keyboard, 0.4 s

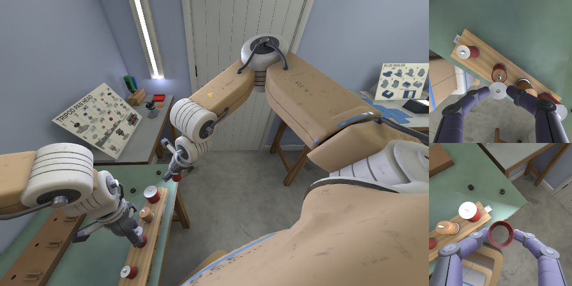R -144 442 313, -40 87 30, 60 1 80, 34, tips 0 -25 146, 0 25 146. L -235 489 132, -1 100 0, -64 0 77, 25, tips 0 17 146, 0 -24 146. Base. Camera 610, 0 69 73, 100 0 0

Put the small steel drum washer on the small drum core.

R> a1 x14 L> d2 f3 x14
